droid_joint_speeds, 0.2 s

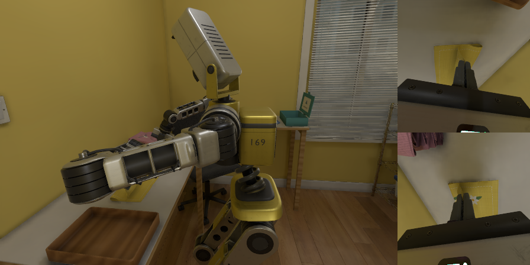R joints 83 84 -97 123 66 -57 -46, 420 -338 866, 43 7 -90, -90 -1 -44, 2. L joints 85 39 -101 125 51 -60 3, 410 39 870, 41 -35 -84, 90 1 44, 1. Torso joints 369. Base. Camera 16 755 1302, 14 -95 -29, -99 -14 -4

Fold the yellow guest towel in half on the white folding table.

[-0.20, 0.20, -0.12, 0.22, -0.51, 0.35, 0.31, 0.95, -0.19, -0.08, -0.12, 0.23, -0.64, -0.26, 0.39, 1.00, 0.000, 0.000, 0.000, 0.00]
